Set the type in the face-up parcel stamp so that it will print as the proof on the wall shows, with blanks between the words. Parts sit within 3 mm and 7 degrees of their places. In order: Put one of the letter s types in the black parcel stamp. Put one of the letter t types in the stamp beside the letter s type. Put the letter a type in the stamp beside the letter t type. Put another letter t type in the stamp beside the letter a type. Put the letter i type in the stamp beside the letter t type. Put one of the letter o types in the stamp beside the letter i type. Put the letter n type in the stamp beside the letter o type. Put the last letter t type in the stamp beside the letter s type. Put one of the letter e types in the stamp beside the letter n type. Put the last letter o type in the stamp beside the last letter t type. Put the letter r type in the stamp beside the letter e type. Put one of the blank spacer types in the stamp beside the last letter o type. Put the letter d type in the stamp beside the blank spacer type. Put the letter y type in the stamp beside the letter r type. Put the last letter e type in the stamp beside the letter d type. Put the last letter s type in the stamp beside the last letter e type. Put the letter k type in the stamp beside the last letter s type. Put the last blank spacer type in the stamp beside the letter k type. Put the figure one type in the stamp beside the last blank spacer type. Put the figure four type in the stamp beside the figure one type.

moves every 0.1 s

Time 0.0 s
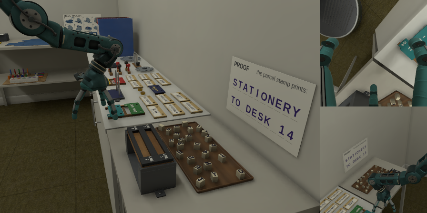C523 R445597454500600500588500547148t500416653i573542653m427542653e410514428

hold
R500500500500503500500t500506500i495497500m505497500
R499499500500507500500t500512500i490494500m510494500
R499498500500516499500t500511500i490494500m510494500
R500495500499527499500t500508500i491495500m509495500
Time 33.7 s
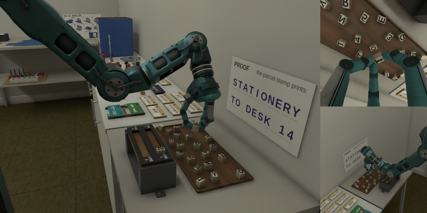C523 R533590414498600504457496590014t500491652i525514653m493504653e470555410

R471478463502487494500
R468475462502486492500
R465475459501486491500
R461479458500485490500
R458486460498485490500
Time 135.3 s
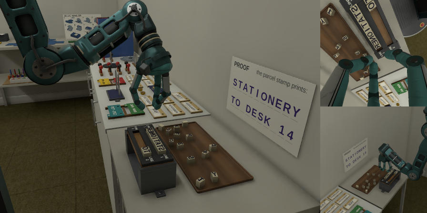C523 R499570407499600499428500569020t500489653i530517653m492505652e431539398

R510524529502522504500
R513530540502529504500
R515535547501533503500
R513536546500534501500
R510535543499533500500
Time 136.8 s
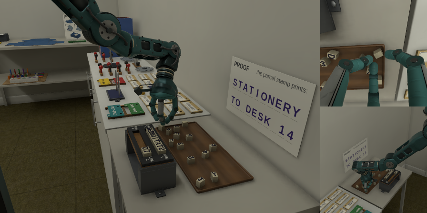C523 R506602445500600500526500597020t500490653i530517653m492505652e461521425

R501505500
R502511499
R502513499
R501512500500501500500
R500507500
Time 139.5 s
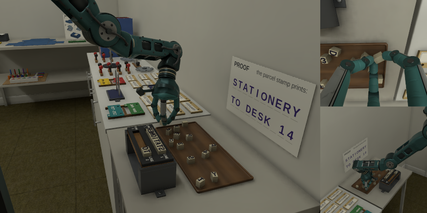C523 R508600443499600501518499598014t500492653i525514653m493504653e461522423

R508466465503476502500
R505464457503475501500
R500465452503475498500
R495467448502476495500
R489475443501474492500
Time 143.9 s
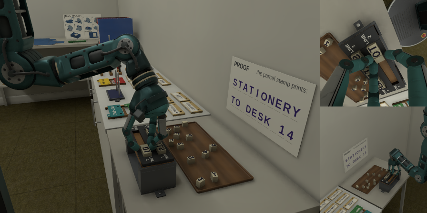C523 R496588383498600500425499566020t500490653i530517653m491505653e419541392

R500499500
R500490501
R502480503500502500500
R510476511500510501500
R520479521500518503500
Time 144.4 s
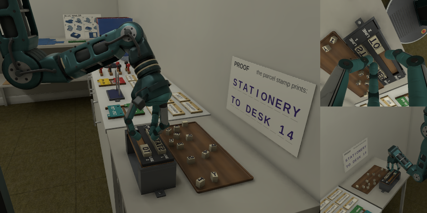C523 R498580386498600500432498573020t500489653i530517653m491505653e423540393

R529487534501524503500
R535497544503528502500
R533510550502531501500
R528520552500532500500
R515531549498530499500
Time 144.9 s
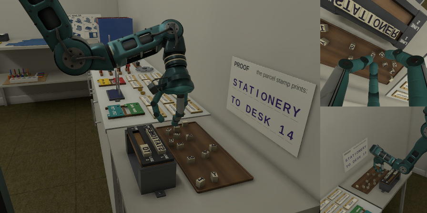C523 R514584410496600504477496597020t500489653i530517653m491505653e448534402

R504539544497528499500
R497539534497523498500
R496533524498517498500
R496524513499510498500
R498515506500505499500
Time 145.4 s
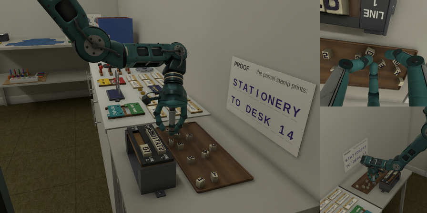C523 R513601423500600500508500600021t500489653i530517653m491505653e457529412

R499507501
hold
hold
hold
Rt500491498i493496502
hold
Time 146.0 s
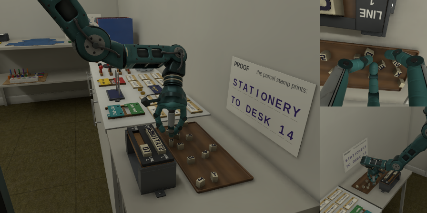C523 R513602424500600500509500600021t500487652i529517653m491505653e457528412

Rt500489499i493496502
Rt500484502i492495501
Rt500485502i491495500
Rt500490501i489494498
Ri490494497
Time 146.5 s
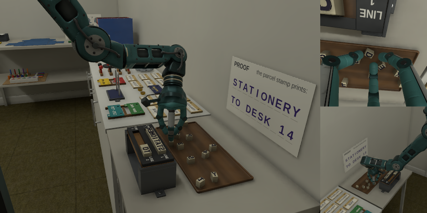C523 R513602423500600500509500600025t500466653i516509655m491505653e457528412

hold
hold
hold
hold
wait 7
R501506501
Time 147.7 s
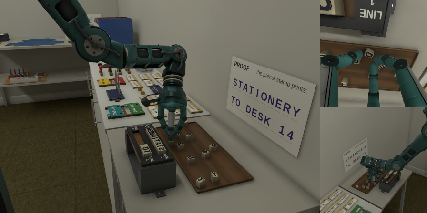C523 R513602423500600500509500600021t500465653i509505653m491505653e457528412

R501512501
R501514501
R501512500
R500507500
hold
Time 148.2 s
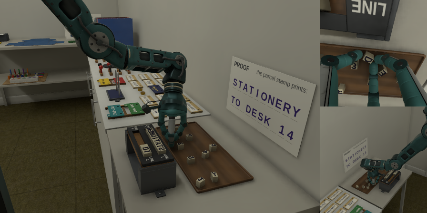C523 R513607424500600500509500600021t500465653i509505653m491505653e459527413

R500500500
hold
Rt500507500i498499500m502499500
hold
Rt500506500
Rt500504500
Rt500506499i498499499m502499499
Rt500508498i497498499
Rt500508497i495497498m503498498
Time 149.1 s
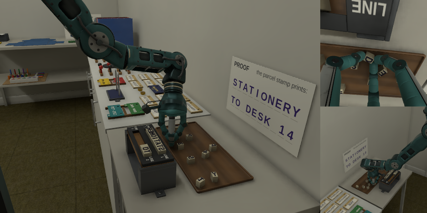C523 R513607424500600500509500600015t500472653i508505653m492505653e459527413

Rm504498497
Rt500506497i494497497
hold
hold
hold
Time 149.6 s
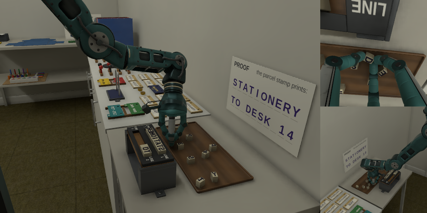C523 R513607424500600500509500600014t500472652i507504653m492505652e459527413

R500496500500501500500
R501490500500503499500
R505481499502511494500
R511476499504521489500
R517477498507533485500
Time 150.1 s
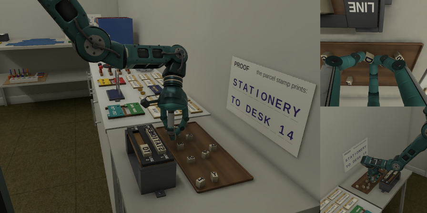C523 R515600424508600502524496597014t500472652i507504653m492505652e457529411

R520482497510542482500
R520487495513547482500
R518491494515549483500
R513492492517549487500
R508491490518549490500
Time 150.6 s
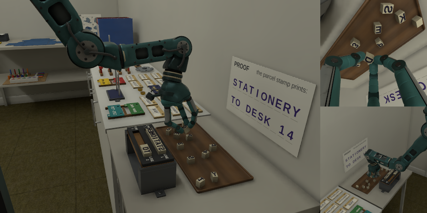C523 R525593421540591504581462546014t500472652i507504653m492505652e454531405

R500489487519550494500
R493487485520550498500
R486485484521550501500
R482484483521550503500
R478482483520550504500
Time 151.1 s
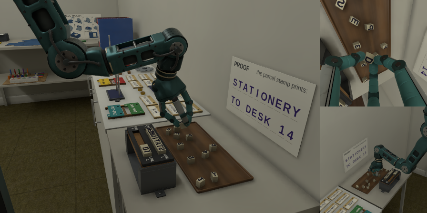C523 R521586414544590497579460453014t500472652i507504653m492505652e446536397

R476481482520550505500
R475480482519550505500
R476480481518551505500
R475480480517551505500
R475481479517551505500
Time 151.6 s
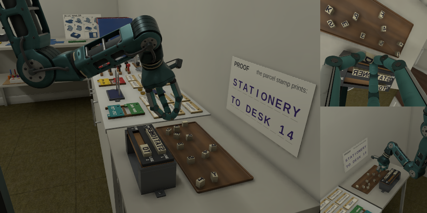C523 R509576404531595494509491401014t500472652i507504653m492505652e430540392

R474482478517551504500
R473482477516551503500
R472481476515551502500
R472480477515550502500
R475482479513545502500
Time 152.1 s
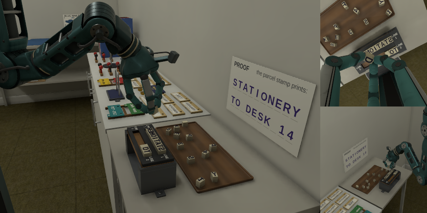C523 R494566392522598499428516433014t500472652i507504653m492505652e411540394

R480484483510537501500
R487488489507526501500
R492491494504516501500
R497496497502507501500
R499499499
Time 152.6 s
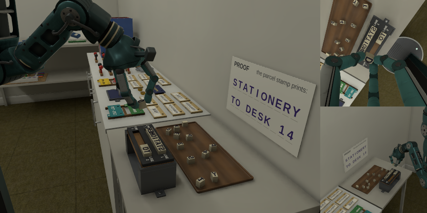C523 R488560386521598502407521471014t500472652i507504653m492505652e404539396

hold
R500500500499500500500
hold
hold
hold
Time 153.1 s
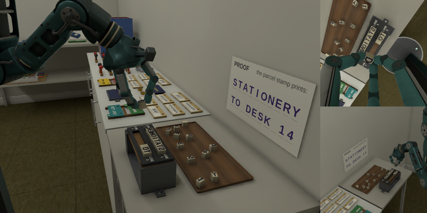C523 R488560386521598502406520471014t500472652i507504653m492505652e404539396

R500504500e500504500
R500511500e500511500
R500519500e500518500
R500525500e498521501
R500527500e497522501
